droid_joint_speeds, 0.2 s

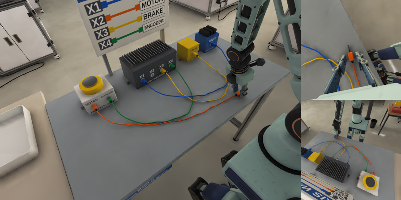R joints -3 33 -29 137 -23 11 102, 304 -224 29, -7 -33 -94, -98 19 1, 36. Torso joints 372. Base. Camera 59 392 651, 58 -30 -76, -56 -83 -9

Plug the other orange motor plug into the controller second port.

[0.00, 0.00, 0.00, -0.01, 0.02, 0.02, 0.02, 1.00, 0.000, 0.000, 0.000, 0.00]
